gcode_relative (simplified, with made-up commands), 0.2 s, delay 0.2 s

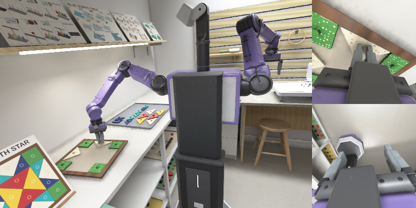R 474 -346 323, 0 0 -100, 0 -100 0, 94. L -115 614 32, 0 0 -100, 48 -88 0, 12. Base. Camera -834 -142 564, 86 41 -32, 40 -91 -11

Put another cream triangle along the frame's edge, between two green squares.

T2 G91 G1 X0.0 Y0.0 Z0.0 A0.0 B0.0 C0.0 S38.9
